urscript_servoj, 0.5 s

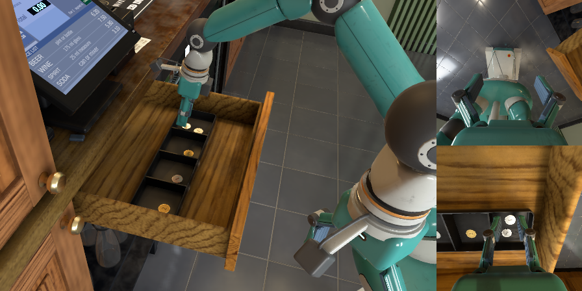R joints 58 26 83 -13 46 -9, 329 -665 41, 9 -12 -99, -68 -73 2, 32. L joints -43 38 73 -14 83 47, 433 -73 244, 0 0 -100, 0 -100 0, 96. Torso joints 485. Camera 715 33 650, -44 -61 -66, -85 52 9
servoj([1.0051, 0.4534, 1.4560, -0.2263, 0.7964, -0.1493]) # right
rq_move(169) # right
servoj([-0.7555, 0.6574, 1.2824, -0.2529, 1.4506, 0.8168]) # left
rq_move(0) # left
set_torso([0.485])

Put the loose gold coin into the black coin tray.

servoj([0.8538, 0.3516, 1.5826, -0.4498, 0.6952, -0.1505]) # right
